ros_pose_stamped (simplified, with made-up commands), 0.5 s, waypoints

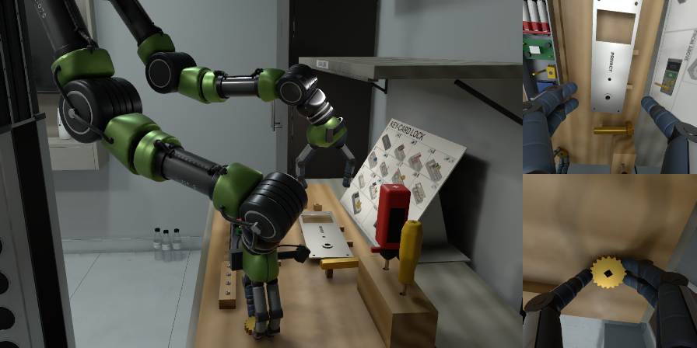R 469 -414 31, 0 -1 -100, 27 -96 1, 39, tips 0 -31 145, 12 24 147, -12 24 146. L 641 -69 167, 0 0 -100, 100 -3 0, 83, tips 0 51 146, 12 -50 147, -12 -49 147. Base. Camera 439 -1056 465, 5 96 -27, 100 -5 0
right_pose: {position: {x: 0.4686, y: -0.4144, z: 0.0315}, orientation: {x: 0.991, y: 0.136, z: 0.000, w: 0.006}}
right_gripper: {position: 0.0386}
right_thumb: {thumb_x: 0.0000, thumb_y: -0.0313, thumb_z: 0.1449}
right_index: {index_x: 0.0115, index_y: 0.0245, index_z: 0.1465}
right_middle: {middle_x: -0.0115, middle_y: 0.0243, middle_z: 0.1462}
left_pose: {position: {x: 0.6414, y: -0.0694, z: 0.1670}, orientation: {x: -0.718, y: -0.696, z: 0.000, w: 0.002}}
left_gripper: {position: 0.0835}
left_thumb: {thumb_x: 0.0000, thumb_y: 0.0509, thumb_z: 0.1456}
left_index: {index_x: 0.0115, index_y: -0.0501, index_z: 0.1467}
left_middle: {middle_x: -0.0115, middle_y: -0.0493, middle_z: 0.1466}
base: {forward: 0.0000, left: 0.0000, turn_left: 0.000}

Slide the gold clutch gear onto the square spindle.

right_pose: {position: {x: 0.4687, y: -0.3292, z: 0.0845}, orientation: {x: 1.000, y: 0.027, z: 0.001, w: 0.007}}
right_gripper: {position: 0.0236}
right_thumb: {thumb_x: 0.0000, thumb_y: -0.0149, thumb_z: 0.1403}
right_index: {index_x: 0.0115, index_y: 0.0116, index_z: 0.1426}
right_middle: {middle_x: -0.0115, middle_y: 0.0139, middle_z: 0.1436}
left_pose: {position: {x: 0.6414, y: -0.0695, z: 0.1670}, orientation: {x: -0.718, y: -0.696, z: 0.000, w: 0.002}}
left_gripper: {position: 0.0840}
left_thumb: {thumb_x: 0.0000, thumb_y: 0.0503, thumb_z: 0.1454}
left_index: {index_x: 0.0115, index_y: -0.0504, index_z: 0.1465}
left_middle: {middle_x: -0.0115, middle_y: -0.0497, middle_z: 0.1466}
base: {forward: 0.0000, left: 0.0001, turn_left: 0.001}
